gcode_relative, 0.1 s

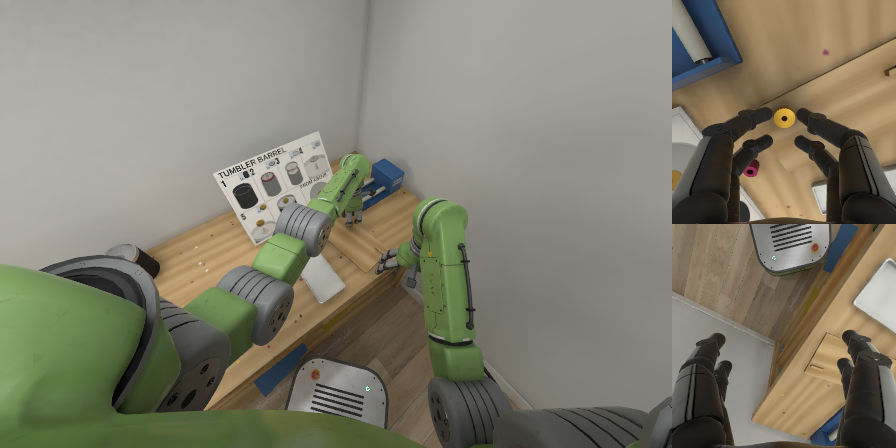R 400 -118 169, 0 0 -100, 18 98 0, 126, tips 18 -74 147, 18 74 147, -18 74 147, -18 -74 147. L 654 80 55, 0 0 -100, -88 -47 0, 26, tips 18 21 146, 18 -21 147, -18 -21 147, -18 21 147. Base. Camera 106 16 755, 58 13 -80, 22 -98 0

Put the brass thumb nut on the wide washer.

T2 G91 G1 X0.0 Y0.6 Z-0.5 A0.0 B0.0 C0.0 S25.8
